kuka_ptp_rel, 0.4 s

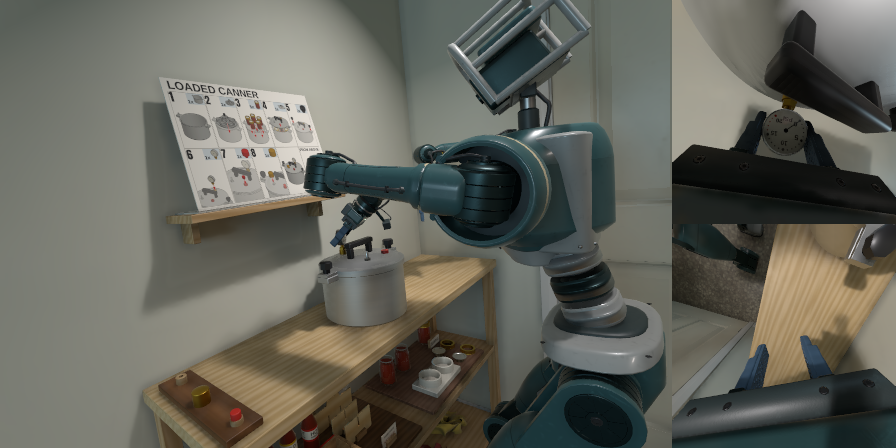R joints 125 60 -114 114 -71 90 -70, 397 -270 234, -1 0 -100, 87 50 -1, 46. L joints 102 10 -101 93 -122 94 -73, 554 32 214, 65 29 -70, -41 91 0, 49. Torso joints 372. Base. Camera -151 789 397, 68 -73 -13, -74 -67 -12

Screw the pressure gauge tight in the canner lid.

L: PTP_REL {A1 0.64, A2 6.73, A3 -0.44, A4 7.43, A5 -3.04, A6 -10.40, A7 -9.98}
L: GRIP(38.9)
